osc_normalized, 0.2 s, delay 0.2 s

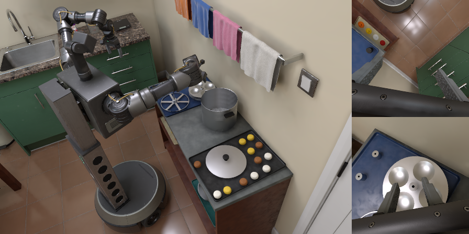R 728 -136 123, 52 22 -83, 39 -92 0, 46. L 412 372 308, 0 0 -100, -16 99 0, 110. Base. Camera -286 -1155 1184, 43 58 -69, 72 -68 -12

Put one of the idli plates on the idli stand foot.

[0.005, 0.005, -0.137, 0.000, 0.000, 0.000, 0.16, 0.000, 0.000, 0.000, 0.000, 0.000, 0.000, -1.00, 0.000, 0.000, 0.000]
